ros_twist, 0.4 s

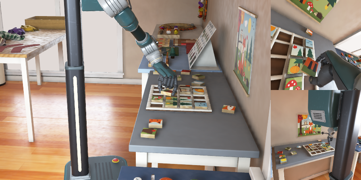R 321 -419 73, -7 -5 -100, 70 -72 -1, 32, tips 15 14 124, 15 79 125, 6 44 64, -10 41 57, -21 41 52. Base. Camera -55 -1941 589, 14 94 -31, 99 -15 0

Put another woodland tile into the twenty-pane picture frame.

twist: {linear: {x: -0.040, y: 0.209, z: -0.023}, angular: {x: -0.09, y: 0.04, z: 1.06}}
gripper: {position: 0.017}
thumb: {thumb_x: 0.000, thumb_y: 0.000, thumb_z: 0.000}
index: {index_x: 0.000, index_y: 0.000, index_z: 0.000}
middle: {middle_x: 0.000, middle_y: 0.000, middle_z: 0.000}
ring: {ring_x: 0.000, ring_y: 0.003, ring_z: -0.002}
little: {little_x: -0.001, little_y: 0.003, little_z: -0.003}
cmd_vel: {linear: {x: 0.000, y: 0.000}, angular: {z: 0.000}}
